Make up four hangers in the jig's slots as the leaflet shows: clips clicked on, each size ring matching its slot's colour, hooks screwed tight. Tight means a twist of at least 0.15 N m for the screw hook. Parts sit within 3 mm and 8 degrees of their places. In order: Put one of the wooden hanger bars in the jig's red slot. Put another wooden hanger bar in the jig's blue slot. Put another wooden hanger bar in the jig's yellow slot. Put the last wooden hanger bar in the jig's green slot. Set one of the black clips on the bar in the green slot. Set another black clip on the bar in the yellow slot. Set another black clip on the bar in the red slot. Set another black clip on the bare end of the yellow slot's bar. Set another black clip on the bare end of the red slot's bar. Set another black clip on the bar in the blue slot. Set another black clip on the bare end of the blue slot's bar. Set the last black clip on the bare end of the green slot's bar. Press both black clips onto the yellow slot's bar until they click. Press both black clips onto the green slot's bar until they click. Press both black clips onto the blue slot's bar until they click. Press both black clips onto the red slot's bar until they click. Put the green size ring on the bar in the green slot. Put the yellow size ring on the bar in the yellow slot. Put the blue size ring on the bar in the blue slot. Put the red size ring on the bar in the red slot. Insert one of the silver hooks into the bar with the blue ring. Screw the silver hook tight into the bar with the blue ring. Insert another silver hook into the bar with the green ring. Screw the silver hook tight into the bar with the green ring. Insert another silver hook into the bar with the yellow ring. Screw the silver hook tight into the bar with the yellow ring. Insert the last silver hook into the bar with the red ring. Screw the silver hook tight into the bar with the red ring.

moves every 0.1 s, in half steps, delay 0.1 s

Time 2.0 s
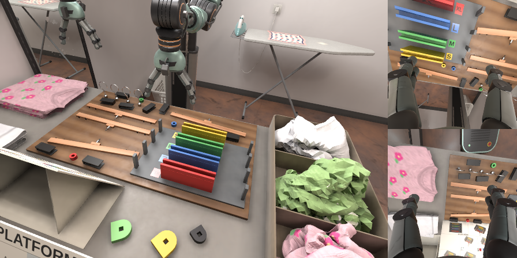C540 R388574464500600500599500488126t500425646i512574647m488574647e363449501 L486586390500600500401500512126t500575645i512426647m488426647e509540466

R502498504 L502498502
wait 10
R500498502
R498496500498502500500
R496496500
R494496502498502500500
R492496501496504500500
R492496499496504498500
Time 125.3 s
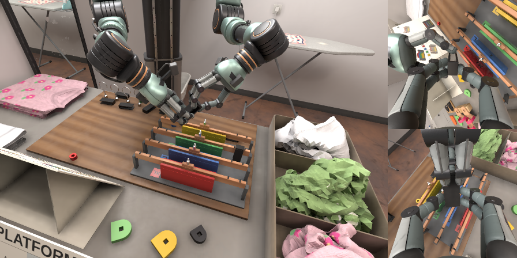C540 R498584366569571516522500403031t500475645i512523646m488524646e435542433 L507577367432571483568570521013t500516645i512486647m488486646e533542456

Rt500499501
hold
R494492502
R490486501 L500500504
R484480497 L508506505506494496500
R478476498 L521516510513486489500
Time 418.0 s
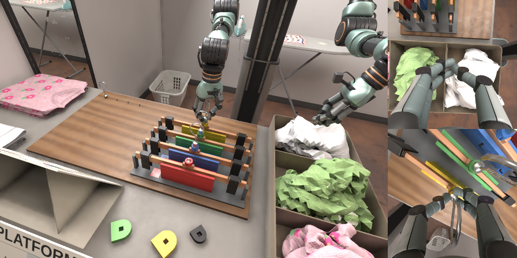C540 R518609395500600499405500470005t500488644i512509646m488511646e533538473 L601588373460591512529501596000t500506644i512497646m488497646e645542443

R500498502502612500500
R500498502500612498500t500511495i500492497m500492497
R500498500500610500500t500508497i500494498m500494498
R498498500500612500500
R498498502500610500500t500506497i500495498m500495498
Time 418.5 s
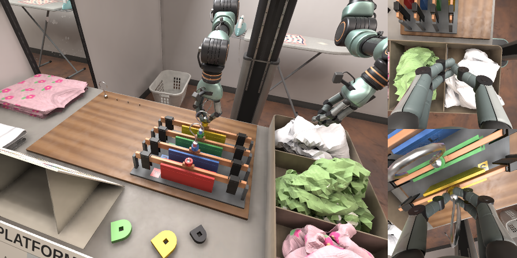C540 R517609395500600500426500567005t500488645i512509646m488511646e533537472 L601588373460591512529501596000t500506644i512497646m488497646e645542443

R498500502500612500500t500502499i500498499m500498499
R498500502500602500500t500499500i500501500m500501500
R498498504500566500500t500498500i500502500m500502500
R500498504t500497500i500503500m500503500
Rt500497500i500504500m500503500
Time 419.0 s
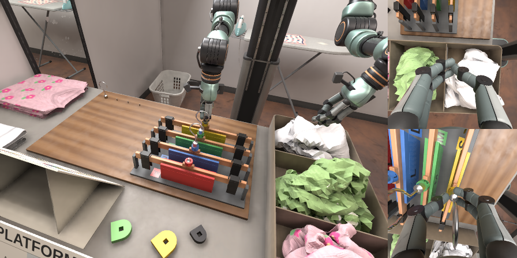C540 R517609395500600500499500600010t500485645i512511646m488514646e532537472 L601588373460591512529501596000t500506644i512497646m488497646e645542443

Ri500504500
Rt500499500i500503500m500501500
Ri500503500
Ri500503500m500501500
Rt500499500
hold
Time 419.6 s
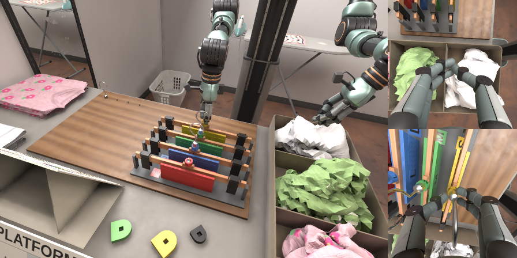C540 R517609394500600500498500600017t500482645i512517646m488517646e533537472 L601588373460591512529501596000t500506644i512497646m488497646e645542443

Rm500501500
hold
Rt500499500
R502496504498476500500
R502496502498430500500
R502496502500398500500
R502496504500390500500
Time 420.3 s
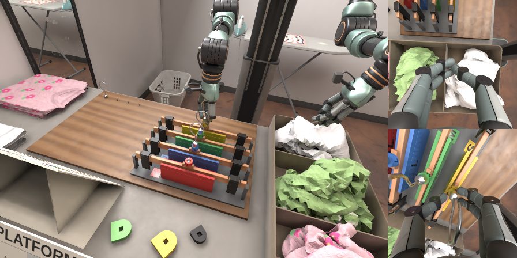C540 R517609394500600499465501594018t500481645i512517646m488517646e533537472 L601588373460591512529501596000t500506644i512497646m488497646e645542443

R502498504500386500500
R502498504500388500500
R500496504500386500500
R500496506498388500500
R500498506498386500500
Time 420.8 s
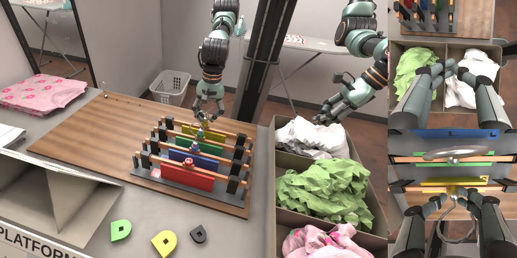C540 R518609395500600500401500515019t500481645i512517646m488517646e533537472 L601588373460591512529501596000t500506644i512497646m488497646e645542443

R498498506500386500500
R498498504500386500500
R498498504500388500500
R498498504500388500500
R498498504498386500500
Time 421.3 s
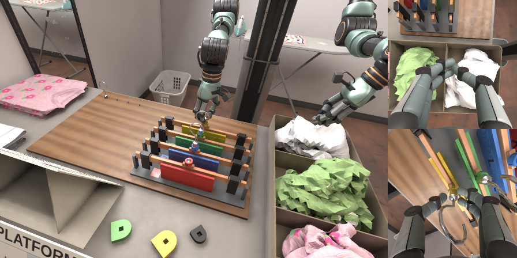C540 R518609395500600500440500420019t500481645i512517646m488517646e533538473 L601588373460591512529501596000t500506644i512497646m488497646e645542443

R498498504498386500500
R500498504500386500500
R500498502500388502500
R498498500500386500500
R498498502500386500500
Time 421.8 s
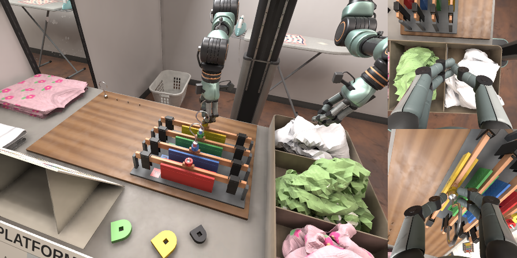C540 R517609395500600500541500409019t500481645i512517646m488517646e533538473 L601588373460591512529501596000t500506644i512497646m488497646e645542443

R498496502498386500500
R500496502498386500500
R500498502500386500500
R500498502500386502500
R500498500500388500500t500504500i500496500m500496500
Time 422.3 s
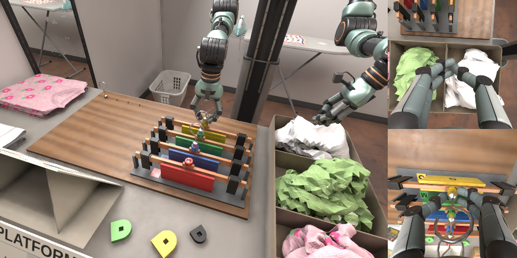C540 R517609395501600500600499492019t500481645i512517646m488517646e532537473 L601588373460591512529501596000t500506644i512497646m488497646e645542443

R502498500500388500500
R500496500498390500500m500496500
R502496502498386500500t500504500i500496500m500496500
R500496502500402500500i500496500m500496500
R500498502500444500500t500499500i500501500m500496500
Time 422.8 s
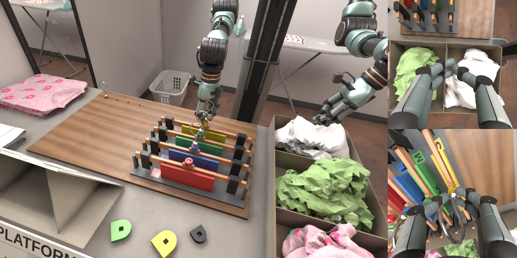C540 R517609394501600500556500583010t500486645i512513646m488512646e532537472 L601588373460591512529501596000t500506644i512497646m488497646e645542443

R500498502500496500500t500501500i500499500m500499500
R500498504500554500500t500508497i500494498m500496498
R498498506500596500500t500511496i500492497m500494497
R498498506500610500500t500508496
R498498506500614500500t500510496i500492497m500492497
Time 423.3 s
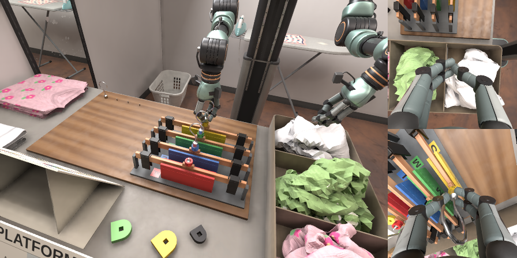C540 R517609394501600500580500560006t500488645i512511646m488510646e532537472 L601588373460591512529500596000t500506644i512497646m488497646e645542443

R498498504500614500500t500510495i500491496
R500496504500614500500t500511495i500490496m500491496
R500496506500612500500t500512495
R502498506500612500500t500513495i500489496
R502498506500616500500m500492497
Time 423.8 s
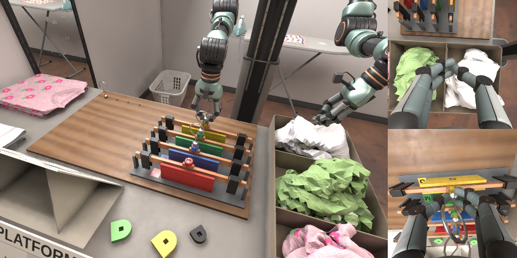C540 R517609395500600500591500459004t500489644i512511646m488509645e532538473 L601588373460591512529500596000t500506644i512497646m488497646e645542443

R502498504500614500500t500513494
R504498504500614500500
R504498504500614498500
R504498504500612498500t500514493i500488495m500491496
R504498502500614500500t500515492i500487494m500490495
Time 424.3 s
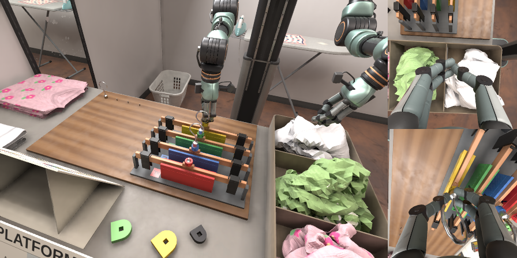C540 R517609396501600500508500400004t500489645i512511646m488509645e533538473 L601588373460591512529501596000t500506644i512497646m488497646e645542443

R504498502500614500500t500510495i500491496m500494497
R504498502500614500500t500511495i500489496m500493497
R504498502500614500500t500514493i500487494m500491496
R504498500500616500500t500510496i500490496m500494498
R502498500500614500500t500512495i500488495m500492497
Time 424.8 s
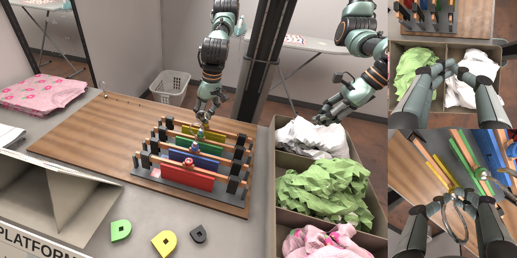C540 R518609395500600500416500446004t500489644i512511646m488509645e533538473 L601588373460591512529501596000t500506644i512497646m488497646e645542443

R502498500500612500500t500514493i500487494m500490496
R500498500500614500500
R500496500500614500500i500486494
R500496500500614500500
R498496500500614500500
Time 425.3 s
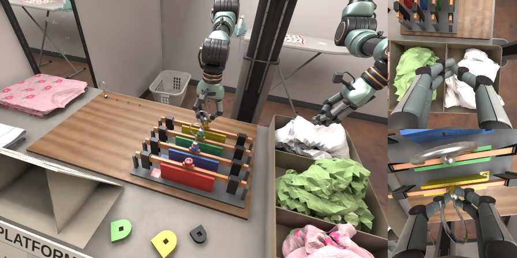C540 R518609394500600500412500547004t500489644i512511646m488508645e533537472 L601588373460591512529501596000t500506644i512497646m488497646e645542443

R498496502500614500500t500511495i500490496m500493497
R496498502500614500500t500504499i500496499m500498499
R496498502498608500500t500499500i500501500m500501500
R498498502498570500500t500498500i500502500m500502500
R500498504500526500500t500497499i500503500m500503500
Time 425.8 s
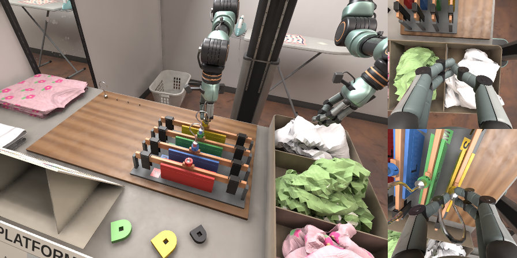C540 R517609394500600499493501600007t500487645i512512646m488510646e533537472 L601588373460591512529501596000t500506644i512497646m488497646e645542444

Rt500497500i500504500m500503500
Rt500498500
Rt500499500m500502500
R500498504500470500500
R500498504500424500500
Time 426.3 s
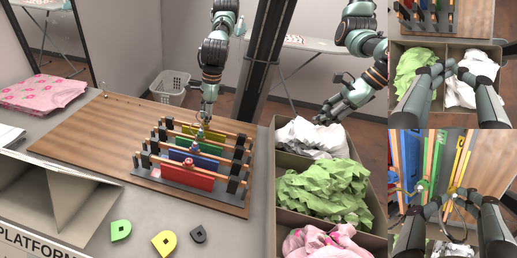C540 R517609394500600500490500599014t500484645i512516646m488513646e533537472 L601588373460591512529501596000t500506644i512497646m488497646e645542443

R500496506500396500500
R500496506500386500500
R502498504500386500500
R502498504500386500500
R500496504500388500500
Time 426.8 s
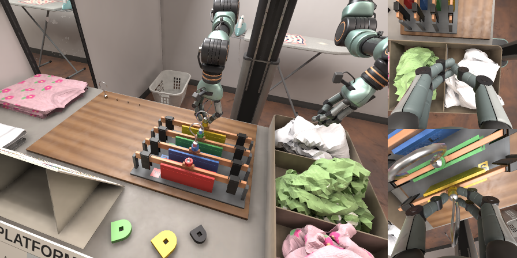C540 R518609394500600500414500552014t500484645i512516646m488514646e533537472 L601588373460591512529501596000t500506644i512497646m488497646e645542443

R500498506500386500500
R500498504500386500500
R498498504500386498500
R498496504500386498500
R498496504498388500500m500501500
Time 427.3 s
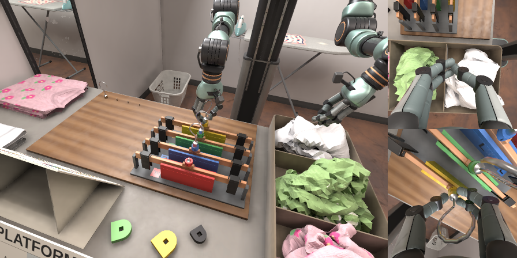C540 R517609395501600500419501442014t500484645i512516646m488514646e533537472 L601588373460591512529501596000t500506644i512497646m488497646e645542443

R500498504498384500500t500499500m500502500
R500498504500384500500
R498498504500388500500
R498498504500388500500
R498498504500388500500t500499501m500501501
